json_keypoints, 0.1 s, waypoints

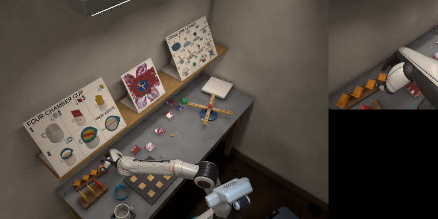R 683 428 876, 34 58 -74, 81 -58 -7, 26, tips 21 34 177, 22 100 178, 9 62 105, -14 57 94, -31 56 84. Base. Camera -251 599 2202, 60 -39 -70, -55 -84 0
{"arm": {"points": [641.5, 358.1, 964.7, 664.2, 440.8, 877.7, 701.5, 414.5, 874.4], "thumb": [21.2, 33.6, 176.9], "index": [21.7, 99.5, 178.5], "middle": [9.0, 61.8, 105.3], "ring": [-13.8, 57.0, 94.1], "little": [-30.6, 55.7, 84.2]}, "base": [0.0, 0.0, 0.000]}

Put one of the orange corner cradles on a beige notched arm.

{"arm": {"points": [642.5, 357.8, 954.1, 665.1, 440.6, 867.1, 702.5, 414.1, 863.8], "thumb": [21.2, 33.3, 176.9], "index": [21.5, 99.9, 178.5], "middle": [9.0, 61.7, 105.4], "ring": [-13.9, 57.1, 94.3], "little": [-30.3, 55.7, 84.2]}, "base": [-0.1, 0.6, 0.000]}
